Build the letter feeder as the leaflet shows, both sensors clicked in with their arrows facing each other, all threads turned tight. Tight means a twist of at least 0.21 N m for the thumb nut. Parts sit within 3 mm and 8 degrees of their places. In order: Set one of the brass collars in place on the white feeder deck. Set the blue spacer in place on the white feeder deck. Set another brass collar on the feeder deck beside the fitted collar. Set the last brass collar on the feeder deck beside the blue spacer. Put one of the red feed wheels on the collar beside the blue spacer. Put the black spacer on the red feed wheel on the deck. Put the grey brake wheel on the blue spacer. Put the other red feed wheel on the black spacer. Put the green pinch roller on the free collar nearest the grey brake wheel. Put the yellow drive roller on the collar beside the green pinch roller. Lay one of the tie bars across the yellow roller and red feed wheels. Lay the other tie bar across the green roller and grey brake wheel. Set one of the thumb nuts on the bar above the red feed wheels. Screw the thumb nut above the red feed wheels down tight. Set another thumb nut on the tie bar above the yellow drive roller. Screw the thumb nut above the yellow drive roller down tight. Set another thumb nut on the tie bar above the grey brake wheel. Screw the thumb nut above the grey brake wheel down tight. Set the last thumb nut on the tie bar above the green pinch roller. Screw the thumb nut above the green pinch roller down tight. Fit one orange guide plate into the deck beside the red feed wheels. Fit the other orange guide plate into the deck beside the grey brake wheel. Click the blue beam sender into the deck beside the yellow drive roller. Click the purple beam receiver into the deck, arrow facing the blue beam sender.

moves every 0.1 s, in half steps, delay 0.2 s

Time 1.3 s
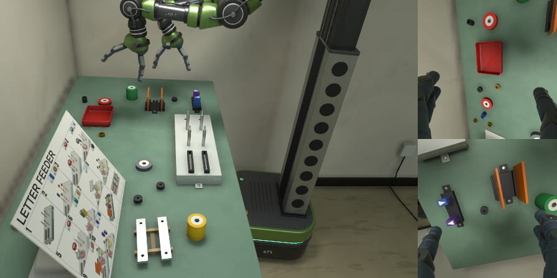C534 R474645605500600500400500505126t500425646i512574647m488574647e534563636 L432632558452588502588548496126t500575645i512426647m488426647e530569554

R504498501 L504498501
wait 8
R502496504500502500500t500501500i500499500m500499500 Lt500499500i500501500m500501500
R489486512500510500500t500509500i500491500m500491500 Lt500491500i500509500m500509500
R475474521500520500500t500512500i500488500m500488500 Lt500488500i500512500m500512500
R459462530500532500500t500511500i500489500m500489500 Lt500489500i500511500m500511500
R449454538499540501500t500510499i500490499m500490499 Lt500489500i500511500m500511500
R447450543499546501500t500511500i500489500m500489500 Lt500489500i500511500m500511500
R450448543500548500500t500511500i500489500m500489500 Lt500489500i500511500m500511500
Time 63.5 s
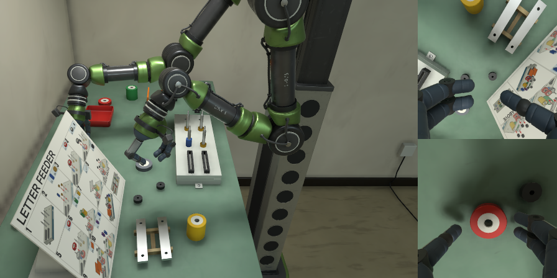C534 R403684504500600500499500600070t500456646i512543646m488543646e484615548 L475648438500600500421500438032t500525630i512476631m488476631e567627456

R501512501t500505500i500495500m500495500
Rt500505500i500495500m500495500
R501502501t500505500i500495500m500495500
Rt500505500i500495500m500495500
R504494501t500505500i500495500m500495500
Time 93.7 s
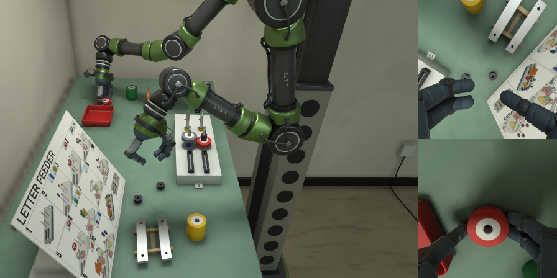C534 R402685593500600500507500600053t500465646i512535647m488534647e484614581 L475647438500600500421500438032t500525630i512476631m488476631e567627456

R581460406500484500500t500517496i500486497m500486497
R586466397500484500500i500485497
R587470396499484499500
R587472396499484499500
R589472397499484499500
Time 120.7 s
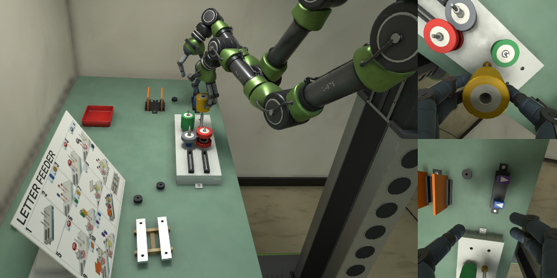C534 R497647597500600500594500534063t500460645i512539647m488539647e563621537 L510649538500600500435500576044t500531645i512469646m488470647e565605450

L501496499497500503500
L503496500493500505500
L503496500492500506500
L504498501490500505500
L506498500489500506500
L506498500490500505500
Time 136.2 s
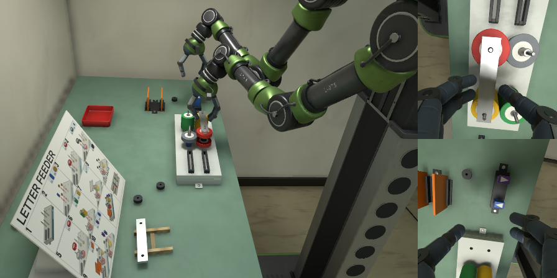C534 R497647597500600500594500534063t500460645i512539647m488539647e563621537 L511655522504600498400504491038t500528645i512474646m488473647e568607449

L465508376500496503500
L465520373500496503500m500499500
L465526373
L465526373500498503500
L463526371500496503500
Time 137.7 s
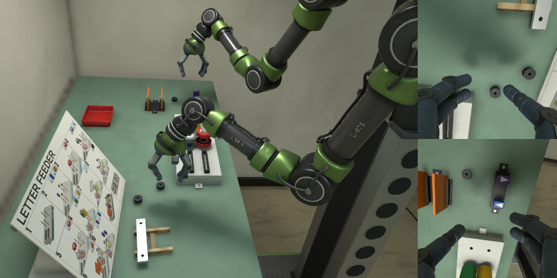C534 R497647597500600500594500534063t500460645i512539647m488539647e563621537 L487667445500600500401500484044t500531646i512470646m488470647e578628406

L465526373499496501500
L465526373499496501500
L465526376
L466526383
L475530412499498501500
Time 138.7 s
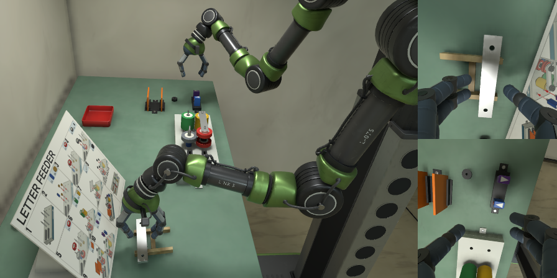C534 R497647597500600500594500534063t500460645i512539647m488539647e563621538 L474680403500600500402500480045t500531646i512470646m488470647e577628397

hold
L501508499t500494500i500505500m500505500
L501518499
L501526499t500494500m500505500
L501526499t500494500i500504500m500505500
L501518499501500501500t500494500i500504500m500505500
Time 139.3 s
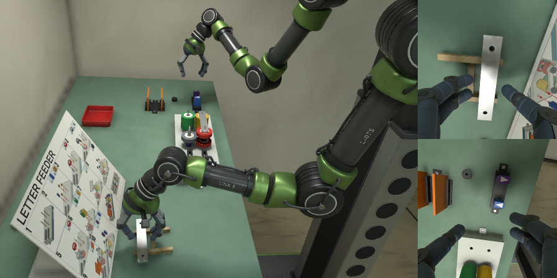C534 R497647597500600500594500534063t500460645i512539647m488539647e563621538 L473682403500600500402500480038t500527646i512473646m488473647e577628397

L501510499t500494500i500504500m500505500
L503506497t500494500i500504500m500505500
Lt500494500i500504500m500505500
Lt500500499i500504500m500501500
Lt500496498i500502499m500503499
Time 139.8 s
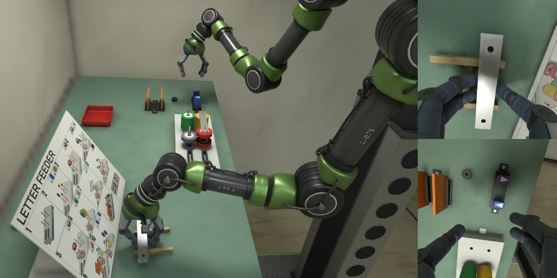C534 R497647597500600500594500534063t500460645i512539647m488539647e563621538 L473685403500600500402500480024t500520646i512478646m488479647e577628397

Lt500489495i500506498m500507497
L501498501t500483494i500510497m500512496
L505480515t500482493i500511496m500513496
L510460536t500484494
L516448569i500512496
L521448595500502500500m500514495
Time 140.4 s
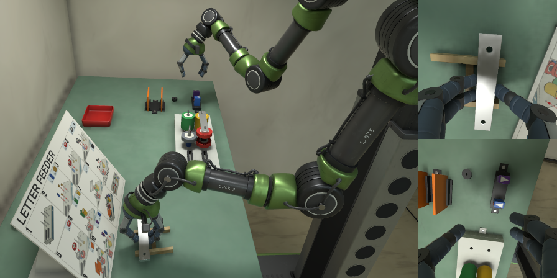C534 R497647597500600500594500534063t500460645i512539647m488539647e563621538 L474683405500600500402500480021t500517645i512479646m488479647e577628397

L525450615
L525452621501504499500
L527452622
L527454619500504500500
L528454620
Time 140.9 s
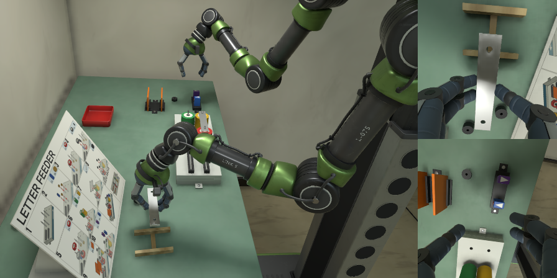C534 R497647597500600500594500534063t500460645i512539647m488539647e563621538 L479673429500600500402500482020t500517645i512479646m488480646e577628402

L527456622500504500500
L527456622
L527458622501504499500
L527458622
L528458623
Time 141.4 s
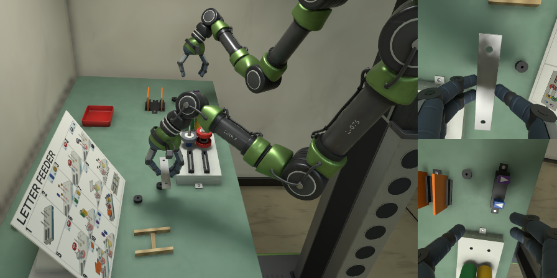C534 R497647597500600500594500534063t500460645i512539647m488539647e563621537 L484663455500600499401500484020t500517645i512479646m488480646e572625411

L528460623503502500500
L528462623503504500500
L528464623500504500500
L527464625500504500500
L528464626
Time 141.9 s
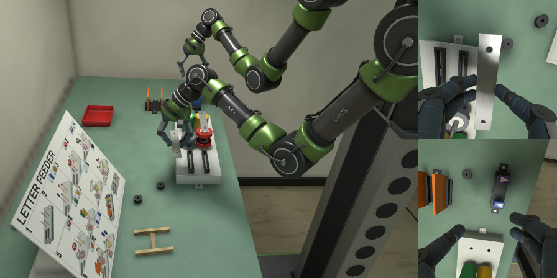C534 R497647597500600500594500534063t500460645i512539647m488539647e563621537 L489656480500600500401500486020t500517645i512479646m488480646e568621422

L528466626501504499500
L530466625
L528470620501504501500
L526492611
L523518594501502501500
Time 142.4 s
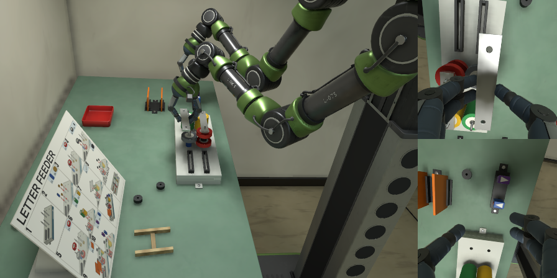C534 R497647597500600500594500534063t500460645i512539647m488539647e563621537 L495649507500600500401500489020t500517645i512479646m488480646e563612439

L515536560
L508538529
L505528507
hold
hold
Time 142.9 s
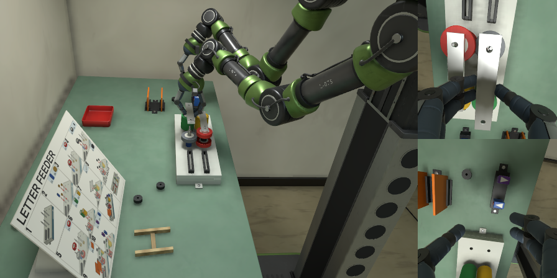C534 R497647597500600500594500534063t500460645i512539647m488539647e563621537 L498654523500600500401500490020t500517645i512479646m488480646e562603451

hold
Lt500486495i500513496
hold
L501498499500502497500
L498498496500502494500
L497498497500504494500
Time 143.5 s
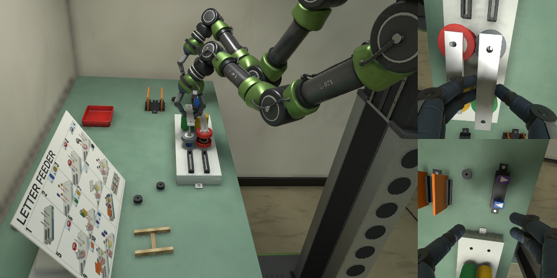C534 R497647597500600500594500534063t500460645i512539647m488539647e563621537 L498655523500600500401500490021t500517645i512480646m488480646e562603451

L500500497498502496500
L501504499
L503508497
L501512499
L503514497
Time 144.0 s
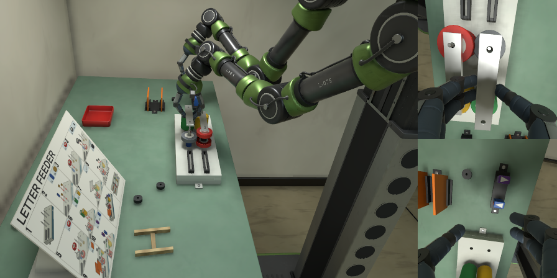C534 R497647597500600500594500534063t500460645i512539647m488539647e563621537 L497656523503600499400503491021t500517645i512480646m488480646e560602452

L503512497
hold
L503502500
hold
hold
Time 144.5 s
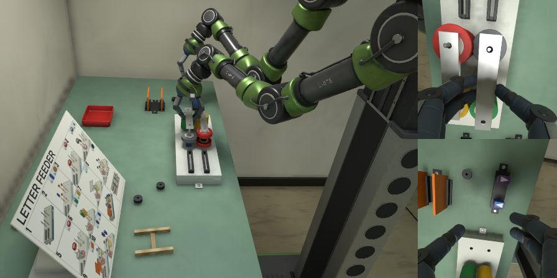C534 R497647597500600500594500534063t500460645i512539647m488539647e563621537 L497659523503600499400503491021t500517645i512480646m488480646e560602452

L503498497
hold
L503504497
L503510497
L501514499
L501516499
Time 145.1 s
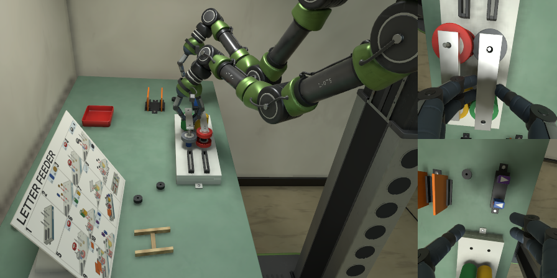C534 R497647597500600500594500534063t500460645i512539647m488539647e563621537 L497660523503600499400503491021t500517645i512480646m488480646e560602452

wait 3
L503498497
hold
hold
Lt500493498i500507498m500507498
L503496497t500501500i500501500m500501500
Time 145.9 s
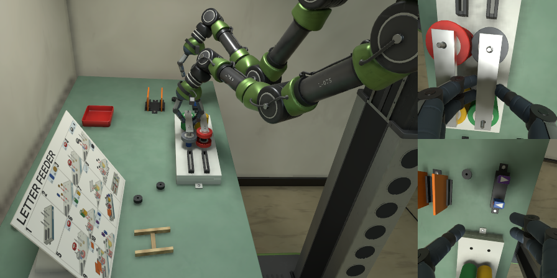C534 R497647597500600500594500534063t500460645i512539647m488539647e563621537 L497662523503600499400503491021t500517645i512480646m488480646e560601452

L503494497t500501500i500498500m500498500
L503490497t500502500i500497500m500497500
L500466494t500503500i500496500m500496500
L495444485t500510500i500492500m500493500
L484446453501496501500t500512500i500492500m500492500
L469466418500492503500
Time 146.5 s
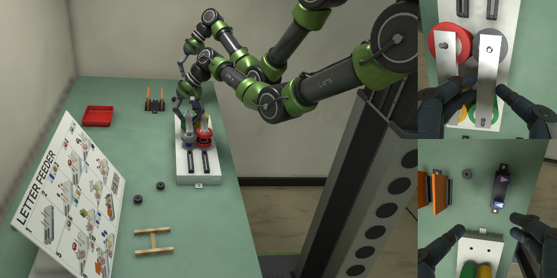C534 R497647597500600500594500534063t500460645i512539647m488539647e563621537 L497659522503600499400503491028t500521646i512476646m488476647e560602451

L457494390500488503500
L452514380500488503500
L452526378500488503500m500499500
L452530378500488503500
L452530378500488503500
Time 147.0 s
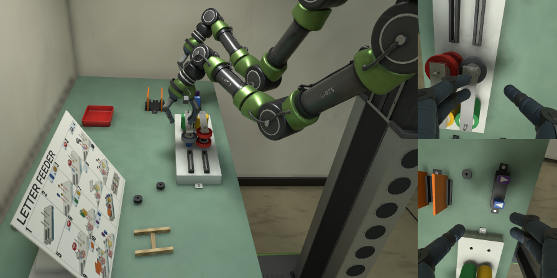C534 R497647597500600500594500534063t500460645i512539647m488539647e563621537 L490654506502600500401502486046t500532646i512469647m488469647e560609441

L452532378499488501500
L452532378499488501500
L451532376499488501500
L451532376499488501500
L451530376499488501500
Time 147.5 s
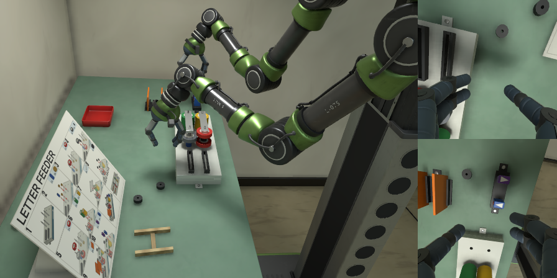C534 R497647597500600500594500534063t500460645i512539647m488539647e563621537 L478662477500600500403500476047t500532646i512469647m488469647e560618425

L452532378500488500500
L454534382501490501500
L460550396500490500500
L468566414499492501500
L479566446
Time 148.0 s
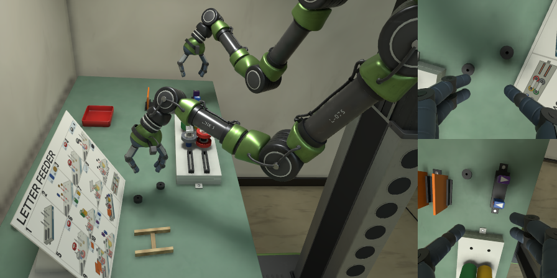C534 R497647597500600500594500534063t500460645i512539647m488539647e563621537 L467670452500600501405501468047t500532646i512469647m488469647e559620415

L492556473
L498534490
hold
hold
hold
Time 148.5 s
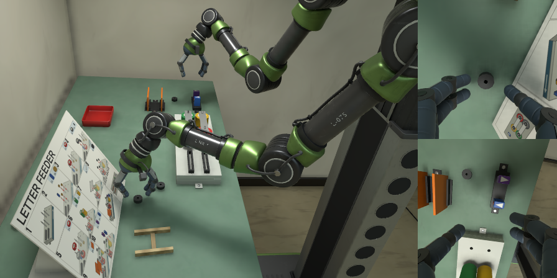C534 R497647597500600500594500534063t500460645i512539647m488539647e563621537 L463681443500600500406500465047t500532646i512469647m488469647e558620413

hold
L503508500t500495500i500505500m500505500
L503518500
L503526500t500495500i500505500m500505500
L503526500t500495500i500505500m500505500
L504520498t500495500i500505500m500505500
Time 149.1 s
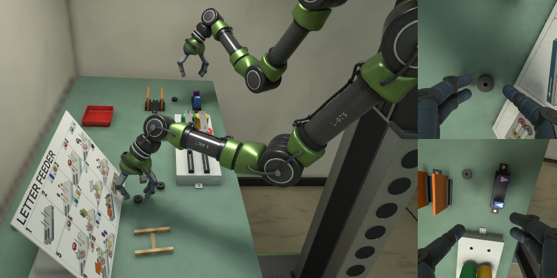C534 R497647597500600500594500534063t500460645i512539647m488539647e563621537 L463684443500600500406500465039t500528646i512472646m488472647e558620413

L503510497t500495500i500505500m500505500
L503506497t500495500i500505500m500505500
Lt500495500i500505500m500505500
L501500499t500495500i500505500m500505500
L501492501t500495500i500505500m500505500
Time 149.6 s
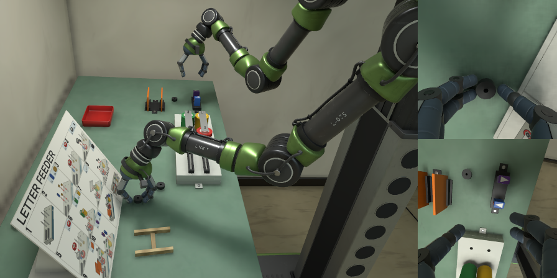C534 R497647597500600500594500534063t500460645i512539647m488539647e563621537 L463687443500600500406500465025t500521646i512479646m488479647e558620413

L510472512500498500500t500499500i500501500m500501500
L523450529t500495498i500503499m500504498
L543436553500496500500t500491496i500506498m500507497
L559432575500494500500t500488495i500508497m500509497
L569430590500492500500m500509497
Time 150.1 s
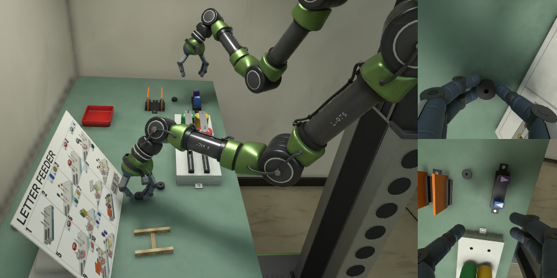C534 R497647597500600500594500534063t500460645i512539647m488539647e563621537 L465682446500600500407500464021t500519646i512482647m488481647e560621414

L571432595501492499500i500509497m500510497
L572434596501492499500
L574436597501494499500
L575440599500494500500
L577444600500492500500
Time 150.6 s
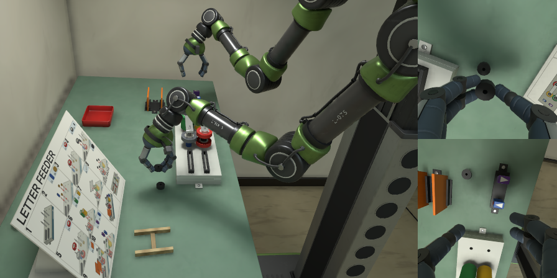C534 R497647597500600500594500534063t500460645i512539647m488539647e563621537 L478669463499600500408499460019t500518645i512482646m488481647e564621419

L577448603501492499500
L577454606501492499500
L578460604500492497500
L580462605499492499500
L578464604500492500500
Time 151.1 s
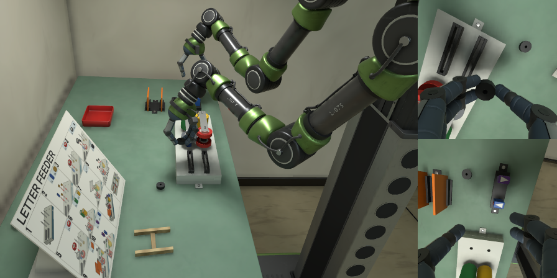C534 R497647597500600500594500534063t500460645i512539647m488539647e563621537 L496657488499600500411499454019t500518645i512482646m488481647e567617432

L575470599500492500500
L559490575
L538510548501496499500
L519516520
hold
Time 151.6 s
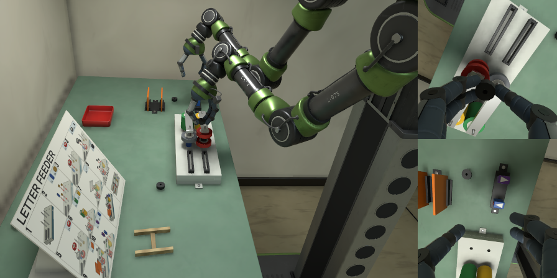C534 R497647597500600500594500534063t500460645i512539647m488539647e563621537 L511652508499600500414499450019t500518645i512482646m488481647e569612444

hold
hold
L503498500
hold
L501498499501500499500
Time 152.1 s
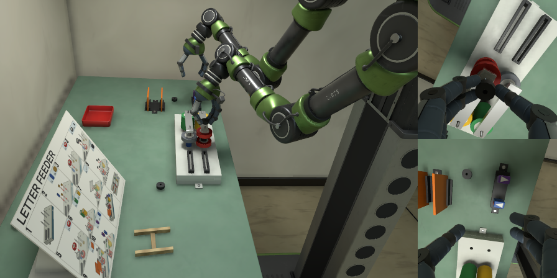C534 R497647597500600500594500534063t500460645i512539647m488539647e563621537 L512654510500600500414500449019t500518645i512482646m488481647e569611444

L501498499503500497500t500491497
L500498497504500496500
L503498497504500496500
L503500497503500494500
L503502497
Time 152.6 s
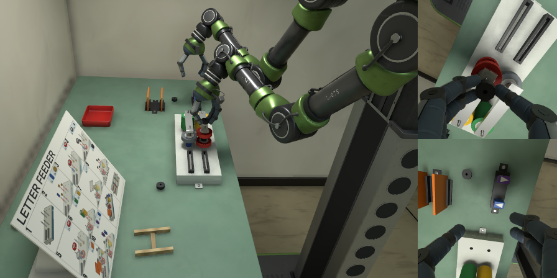C534 R497647597500600500594500534063t500460645i512539647m488539647e563621537 L512654510502600502414503449019t500518645i512482646m488481647e569611444

L501506499
L501512499
L501518499
L503518497
L503514497501508501500
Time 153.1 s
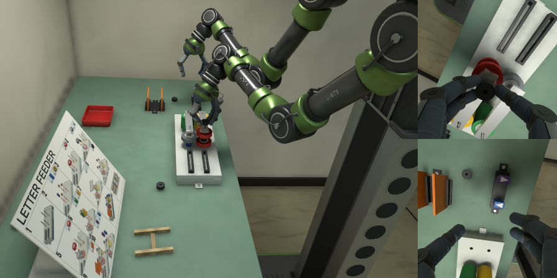C534 R497647597500600500594500534063t500460645i512539647m488539647e563621537 L512656510504600503414505449019t500518645i512482646m488481647e568611444

L503508497501522501500t500493498i500507497m500509497
L501504499501534501500t500494499i500506498m500508498
L500500500500540500500
L500498500500542500500
L500500500500544500500t500493498
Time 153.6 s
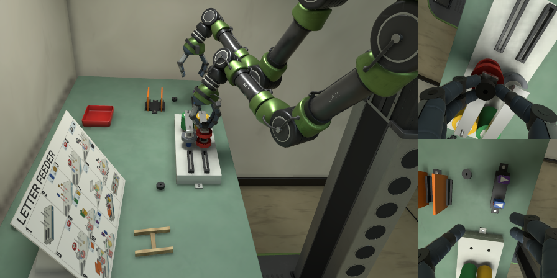C534 R497647597500600500594500534063t500460645i512539647m488539647e563621537 L512658510504600502408505461019t500518645i512482646m488481647e569613442

L500500500501544501500t500492497i500508497m500508497
L500500500501544501500t500491497m500509497
L501500499501536501500i500509497m500510497
L501498499500522500500m500510496
hold
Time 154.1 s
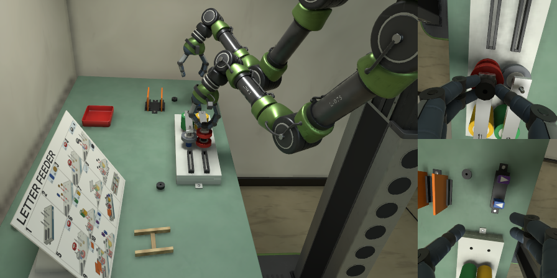C534 R497647597500600500594500534063t500460645i512539647m488539647e563621537 L512658510504600501400504495019t500518645i512482646m488481647e571616437

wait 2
Lt500493498i500507498m500508498
L501496499t500498499i500502499m500503499
Lt500501500i500499500m500499500
L501494499t500502500i500498500m500498500
L504494498t500503500i500497500m500497500
L507494495500502500500t500504500i500496500m500496500
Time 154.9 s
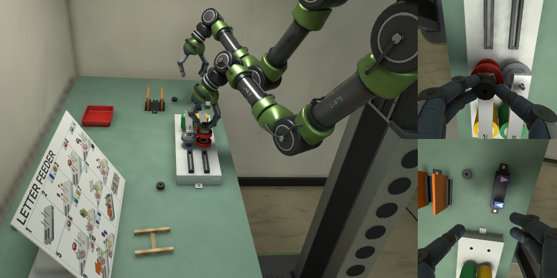C534 R497647597500600500594500534063t500460645i512539647m488539647e563621537 L512658510505600500400505499022t500519645i512480647m488480647e571616437

L511496494500514500500t500512500i500487500m500488500
L511498491500528500500t500518500i500483500m500484500
L512500490500540500500i500486500
L511502488500544500500
L509502487501544501500i500497500
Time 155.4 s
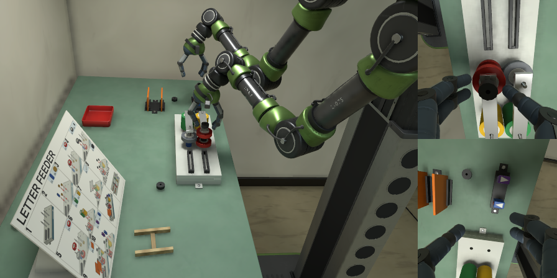C534 R497647597500600500594500534063t500460645i512539647m488539647e563621537 L513657509505600500401505512054t500536645i512465647m488465647e573618435

L506502484501542501500
L505502483503542506500
L508504483503540508500
L521502492503530508500
L533500503
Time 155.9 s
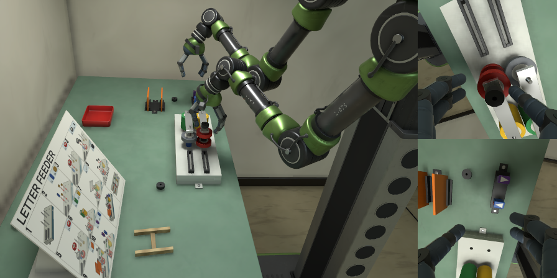C534 R497647597500600500594500534063t500460645i512539647m488539647e563621537 L514658506502600499410502543060t500539645i512462647m488462647e575621428

L539500517
L542500522
L546500515t500494500
L548500501t500491500
L540500480t500489500
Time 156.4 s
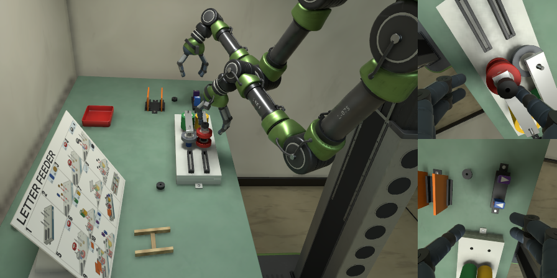C534 R497648597500600500594500534063t500460645i512539647m488539647e563621537 L521658509499600500413499549067t500546645i512462647m488462647e579623427

L528500461t500488500
L508500450t500490500
L486500450t500496500
L471500463
L464500480t500503500
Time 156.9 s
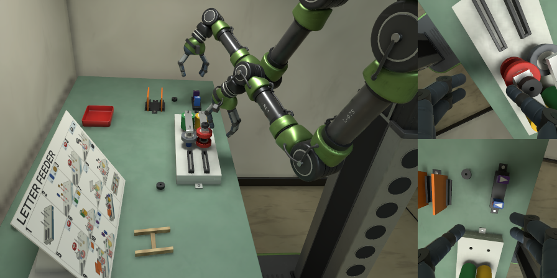C534 R498647597500600500594500534063t500460645i512539647m488539647e563621537 L526658503499600500413499549054t500534646i512462647m488462647e582625421

L462498500t500504500
L467498518t500506500
L480498533t500508500
L495498544t500509500
L516498547t500509500
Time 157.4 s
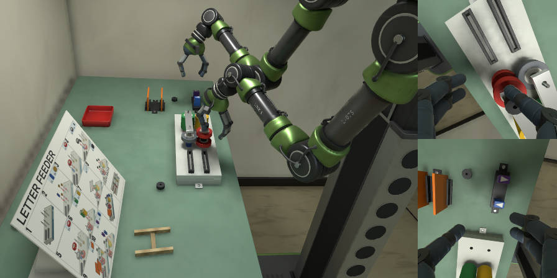C534 R497647597500600500594500534063t500460645i512539647m488539647e563621537 L518658502500600500413500549054t500533645i512462647m488462647e580624422

L536498544
L546498523t500498500
L550496502t500495501
L539498478t500493501
L527498462t500491500
